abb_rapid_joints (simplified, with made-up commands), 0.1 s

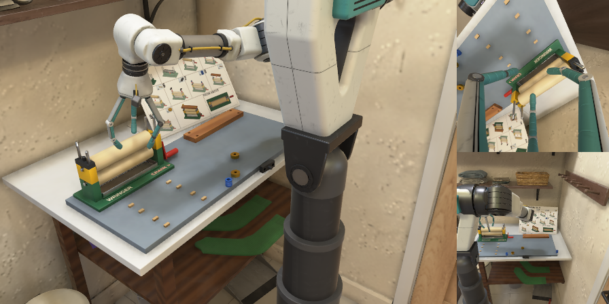R joints 57 22 -77 113 48 -100 61, 526 17 185, 22 -1 -97, 91 36 21, 72, tips 0 -43 199, 37 21 199, -37 21 199. Torso joints 507. Base. Camera -306 624 706, 56 -67 -49, -77 -63 -3
MoveAbsJ [56.9,22.0,-76.7,113.2,48.1,-100.1,61.1], v10, fine, tool0;
g_MoveTo 72.1;
Set_thumb [0.0,-42.7,199.3];
Set_index [36.7,21.0,199.4];
Set_middle [-36.6,21.1,199.0];
Set_torso [506.8];
Set_base [0.0,0.0,0.0];

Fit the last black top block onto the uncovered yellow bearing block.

MoveAbsJ [50.8,31.3,-81.2,124.9,35.9,-98.7,69.0], v500, fine, tool0;
g_MoveTo 72.9;
Set_thumb [0.0,-43.0,199.3];
Set_index [37.3,21.3,199.4];
Set_middle [-37.1,21.4,199.0];
Set_torso [507.7];
Set_base [-0.1,0.2,0.0];
